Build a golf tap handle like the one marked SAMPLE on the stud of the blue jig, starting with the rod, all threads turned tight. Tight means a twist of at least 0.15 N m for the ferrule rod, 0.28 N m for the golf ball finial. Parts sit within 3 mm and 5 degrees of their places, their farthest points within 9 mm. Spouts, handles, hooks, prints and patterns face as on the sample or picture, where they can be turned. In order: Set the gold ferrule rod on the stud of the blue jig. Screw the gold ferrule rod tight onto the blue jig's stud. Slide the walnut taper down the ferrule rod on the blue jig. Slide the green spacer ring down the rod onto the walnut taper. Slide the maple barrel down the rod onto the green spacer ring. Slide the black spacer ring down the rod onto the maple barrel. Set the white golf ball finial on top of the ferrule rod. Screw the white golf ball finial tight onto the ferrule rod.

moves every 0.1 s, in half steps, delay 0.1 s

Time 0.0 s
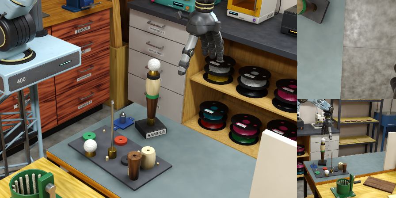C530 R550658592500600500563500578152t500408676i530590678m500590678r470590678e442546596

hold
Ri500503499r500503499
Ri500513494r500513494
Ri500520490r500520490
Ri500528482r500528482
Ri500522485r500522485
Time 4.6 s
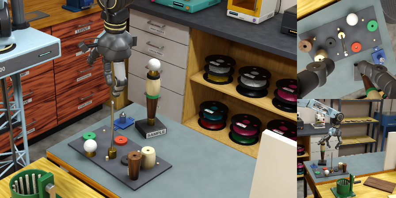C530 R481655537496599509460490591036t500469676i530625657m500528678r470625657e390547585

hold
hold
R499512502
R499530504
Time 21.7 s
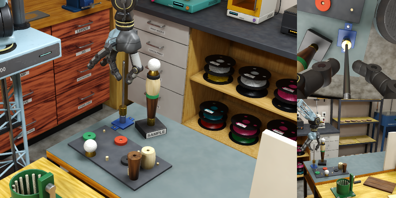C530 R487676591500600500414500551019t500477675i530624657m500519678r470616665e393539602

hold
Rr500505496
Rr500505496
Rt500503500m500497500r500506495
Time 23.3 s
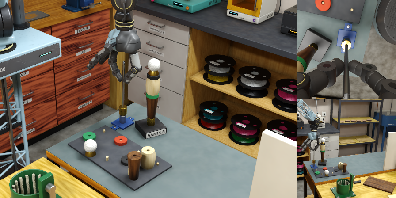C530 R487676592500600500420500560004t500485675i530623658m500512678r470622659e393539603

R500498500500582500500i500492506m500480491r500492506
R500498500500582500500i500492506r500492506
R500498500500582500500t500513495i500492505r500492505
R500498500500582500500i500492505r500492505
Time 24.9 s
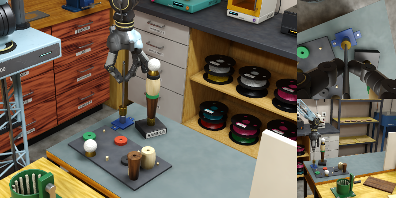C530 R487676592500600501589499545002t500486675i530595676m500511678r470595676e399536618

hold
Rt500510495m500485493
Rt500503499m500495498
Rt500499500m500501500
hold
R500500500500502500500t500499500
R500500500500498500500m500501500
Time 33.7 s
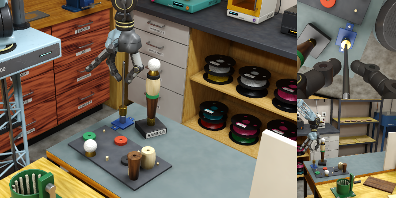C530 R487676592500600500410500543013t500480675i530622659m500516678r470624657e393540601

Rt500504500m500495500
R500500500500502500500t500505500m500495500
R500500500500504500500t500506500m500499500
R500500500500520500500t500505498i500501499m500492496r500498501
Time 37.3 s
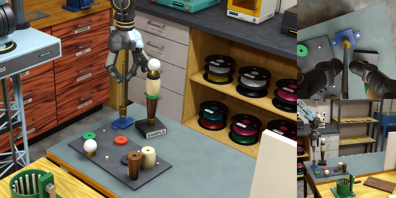C530 R487676592500600501585499553011t500481676i530597675m500515678r470600674e399536618

R500500500500424500500t500496500i500517490r500516489
R500500500500418500500t500500499i500515490r500514490
R500500500500418500500t500502500i500510492r500510492
R498500499500418500500i500508494r500506495
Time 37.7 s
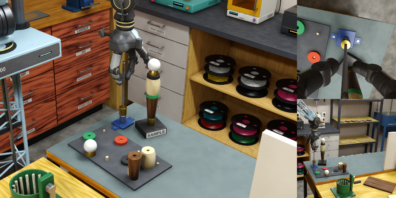C530 R487676592500600500547500588020t500476676i530619662m500520678r470620661e398536615

R500500500500418500500r500502498
R498500499500418500500i500502498
R500500500500418500500r500505496
R498500499500418500500
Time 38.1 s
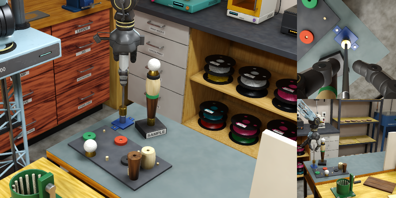C530 R487676592500600500490500600019t500478676i530624658m500520678r470621660e396537611

R500500500501418498500r500503497
R500500500500418500500
R500500500500418500500
R500500500500418500500
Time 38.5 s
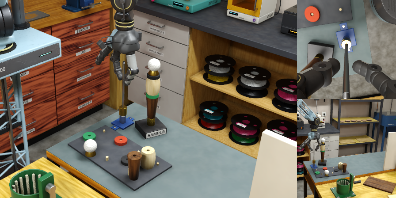C530 R487676592500600500437500578019t500478676i530624657m500520678r470624657e395538607

R498500499500424500500
R498500499500450500500
hold
hold
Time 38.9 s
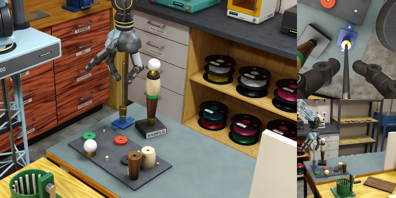C530 R487676591500600500410500543019t500478676i530624657m500520678r470625657e393539602

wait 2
Rt500504500m500497500
Rt500505500m500496500
Rt500505500m500496500
Rt500505500m500496500
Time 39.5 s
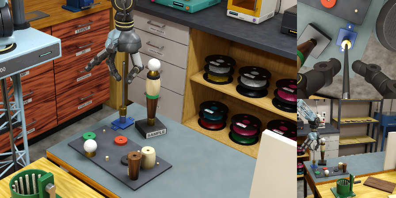C530 R487676592500600500410500543015t500480676i530624657m500518678r470625657e393539602

Rt500505500m500496500
Rt500505500m500496500
R500500500500502500500t500500499m500496500
R500500500502504501500t500501500m500499500
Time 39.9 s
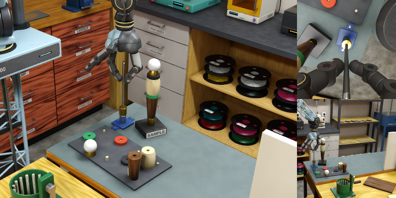C530 R487676592500600500410500544006t500485676i530624657m500514678r470625657e393539602

R500500500502520501500t500506497i500498502m500492496r500497502
R500500500500538500500t500512495i500494505m500485493r500493506
R500500500500558500500t500515493i500493506m500479490r500493506
R500498500500574500500t500514494i500492506r500492506
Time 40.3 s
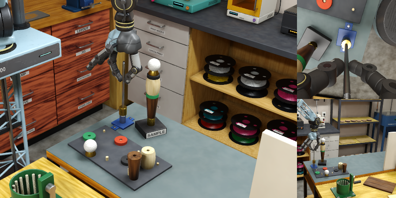C530 R487676592500600500417500555003t500486675i530622659m500512677r470622659e393539603

R500498500500582500500i500492506m500481491r500492506
R499498502500582500500i500492506r500492506
R500498500500582500500i500492505r500492505
R500500500500582500500i500492505r500492505
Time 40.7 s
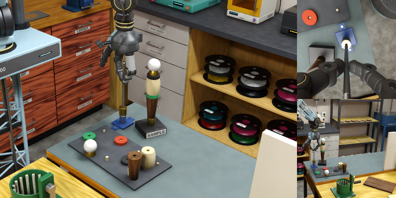C530 R487676592500600501457500590002t500486675i530613666m500512677r470613666e395538608

R499498502499582502500i500492505r500492505
R499498502499582502500i500492505r500492505
R500500500500582500500i500492504r500492504
R499498502500582500500i500493504r500494503
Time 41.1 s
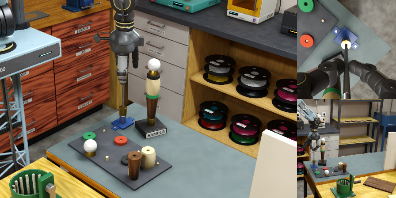C530 R487676592500600501514499599002t500486675i530604672m500511677r470603672e397537612

R499498502500582500500i500494503r500496502
R502500501499582502500r500496502
R501498502499582502500
R502500501500578500500
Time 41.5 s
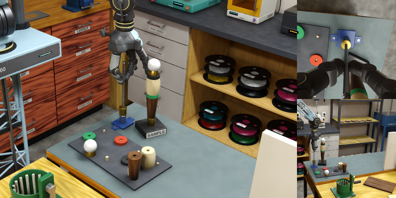C530 R487676591500600501566499575002t500486675i530596676m500511677r470597676e398536616

R499500502500550500500
R499498502500520500500
hold
hold
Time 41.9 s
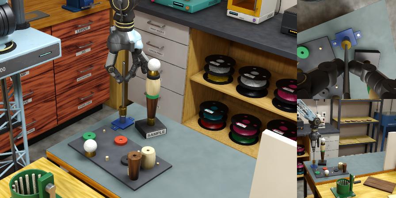C530 R487676591500600501589500545002t500486675i530595676m500511677r470595676e399536618

Rt500510496m500486494
Rt500504499m500495498
Rt500499500m500501500
R501500502500500500500
Rt500499500
R500500500500496500500m500501500
R500500500500480500500t500498499m500503500
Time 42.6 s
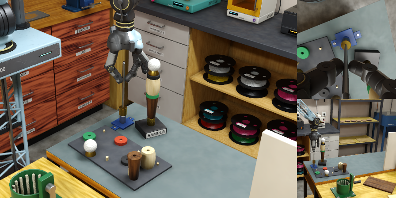C530 R487676592500600501589500545006t500483676i530595676m500513677r470595676e399536618

R500500500500460500500t500494499i500510495m500506500r500510495
R500500500500438500500t500493499i500517491r500517491
R498500499500424500500i500520487m500504501r500519489
R498500499501418498500t500498500i500518487r500516489
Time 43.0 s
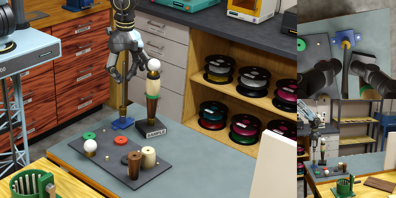C530 R487676592500600501575500566015t500479675i530604672m500517677r470603673e399536617

R500500500501418498500r500512491
R500500500500418500500i500509493m500501500r500510492
R500500500500418500500i500505496r500507494
R500500500500418500500
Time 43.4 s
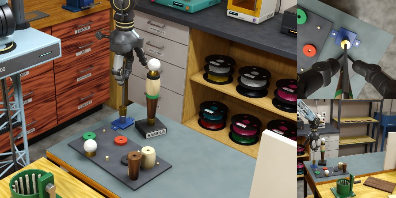C530 R487676592500600501526499596019t500477675i530621660m500519678r470621661e397537613

R498500499500418500500i500501499
R498500499500418500500
R498500499500418500500
R500500500501418498500
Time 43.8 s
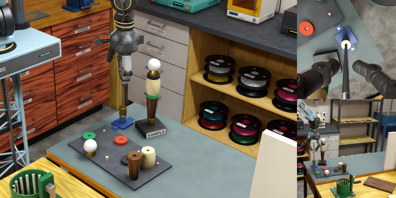C530 R487676592500600500469500595020t500477675i530624657m500520678r470624657e396538609

R500500500501418498500
R500500500500418500500
R500500500500424500500
R500500500500450500500
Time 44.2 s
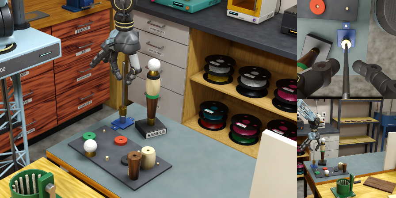C530 R487676592500600500422500562020t500477675i530624657m500520678r470624657e394539604

hold
hold
hold
hold
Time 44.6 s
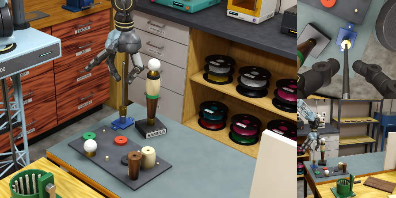C530 R487676592500600500410500543020t500477675i530624657m500520678r470624657e393539602

hold
Rm500498500
Rt500504501m500495500
Rm500495500
Rm500495500
Rt500505500m500495500
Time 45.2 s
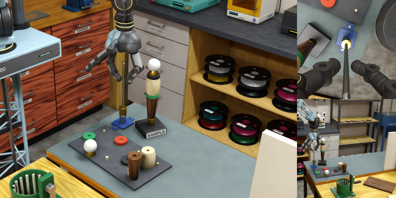C530 R487676592500600500410500544014t500479676i530624657m500516678r470624657e393539602

Rt500506500m500495500
R500500500500502500500t500506500m500495500
R500500500500504500500t500506500m500499500
R500500500500520500500t500503498i500499501m500494497
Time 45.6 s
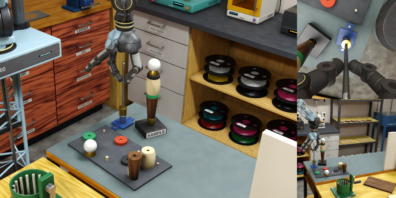C530 R487676592500600500410500544005t500484676i530624657m500512679r470624657e393539602

R500500500500538500500t500508496i500494505m500485493r500494505
R498500499500560500500t500513493i500493506m500477489r500493506
R498500499500574500500i500492506r500493506
R500498500500580500500t500514494i500492506m500478490r500492506
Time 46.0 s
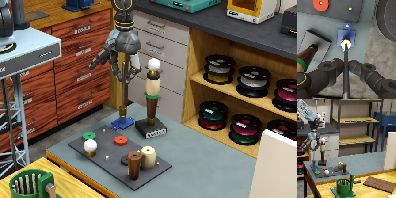C530 R487676592500600500424500564003t500485676i530620661m500511678r470620661e394539604

R501498498500582500500i500492506r500492506
R499498498500582500500i500492505r500492506
R498498499499582502500i500492505r500492505
R498498499499582502500i500492505m500478489r500492505
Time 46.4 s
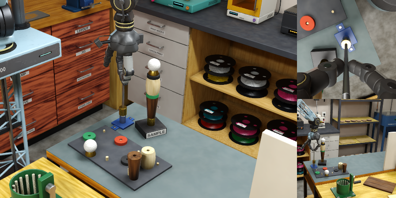C530 R487676592500600501471500596002t500486676i530611668m500511678r470612667e396538609

R498498499500582500500i500492505r500493504
R498498499498582499500i500492505r500493504
R498498499500582500500
R498498499499582502500
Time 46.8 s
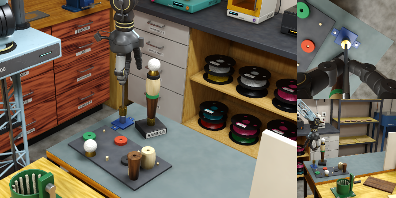C530 R487676592500600500528500596002t500485676i530601673m500511678r470603673e397537613

R498498499500584500500r500497501
R500498500500582500500
R498498501500576500500r500497501
R498498499499550502500r500496501
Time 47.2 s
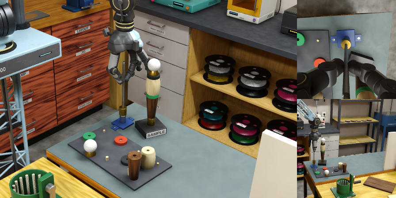C530 R487676591501600501577499564002t500485676i530598675m500511678r470598675e399536617

hold
hold
hold
R499498502500500500500t500507497m500489495
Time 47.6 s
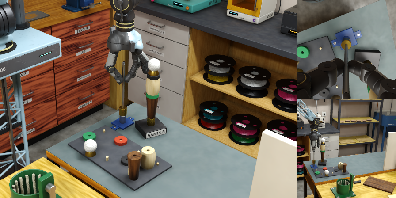C530 R487676591500600500589500545002t500486676i530598675m500511678r470594676e399536618

Rt500499500m500499500
Rm500501500
hold
Rt500499500m500500499
R500500500500498500500i500502499m500501500r500502499
R500500500500480500500t500495500i500503498m500505500r500504498
R500500500500460500500t500492500i500514491m500508500r500514493
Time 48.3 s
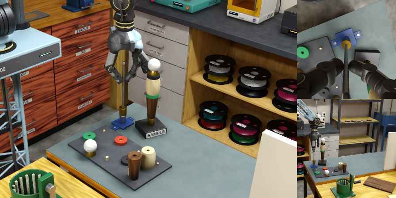C530 R487676592500600500589500546007t500483676i530599675m500513678r470594676e399536618

R498500499500438500500t500494500i500519488m500506500r500522487
R498500499500426500500t500497500r500520488
R500500500500418500500i500513490r500513491
R500500500500418500500t500501500i500507494r500509493
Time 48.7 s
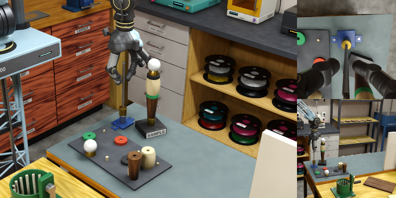C530 R487676592500600500565500576020t500477676i530617664m500520678r470614665e398536616

R500500500500418500500r500507495
R498500499501418498500i500505496r500505496
R498500499501418498500i500505496r500503498
R498500499500418500500i500503497
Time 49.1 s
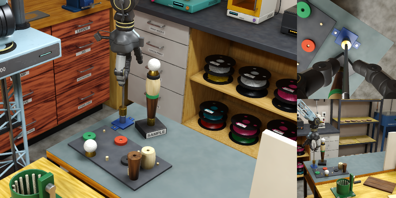C530 R487676592500600500512500599019t500478676i530622660m500520678r470624658e397537612

R500500500500418500500
R500500500500418500500i500501499
R498500499500418500500i500503497
R500500500502418501500i500504496
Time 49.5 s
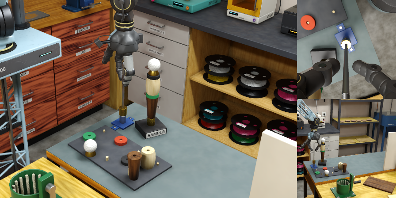C530 R487676592500600500455500590019t500478676i530622660m500520678r470625657e395538608

R501500498502418501500
R501500498500424500500
R498500499500450500500
R499500502500480500500i500504496
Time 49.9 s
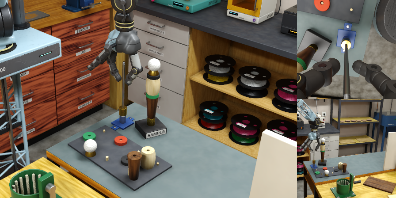C530 R487676591500600500414500551019t500478676i530622659m500520678r470625657e393539602

hold
Ri500503497
hold
Rt500504500m500496500
Rt500506500i500503497m500494500
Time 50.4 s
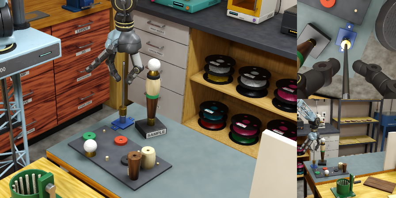C530 R487676592500600500410500543019t500478676i530622660m500520678r470625657e393540602

hold
Rt500506500m500494500
Rt500506500m500494500
Rt500501500m500494500
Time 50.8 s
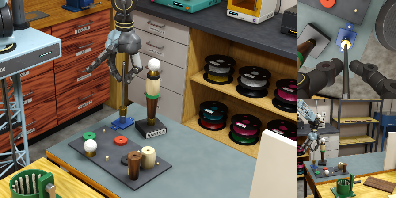C530 R487676592500600500410500543008t500483676i530621661m500514678r470625657e393540602

R500500500500502500500t500503499m500496498
Rt500508496i500501499m500488494r500497502
R500500500500510500500t500514494i500497502m500481490r500493506
R500500500500528500500t500515493i500494505m500478489r500493506
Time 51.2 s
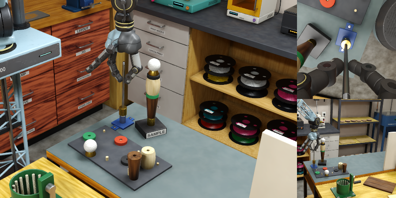C530 R487676592500600500410500544004t500484676i530620661m500512678r470624658e393540602

R500498500500550500500t500515493i500493505r500492506
R500498500498568499500i500495503r500492506
R500498500498578499500i500496503r500492506
R500498500500582500500t500514494i500493504r500492505
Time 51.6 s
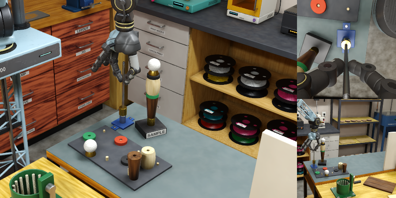C530 R487677592500600500428500570002t500486676i530611668m500511678r470614665e394539605

R500498500500582500500i500493504r500492505
R500498500500582500500i500496502r500492505
R499498502498582499500i500495502r500492505
R500498500498582499500i500495503
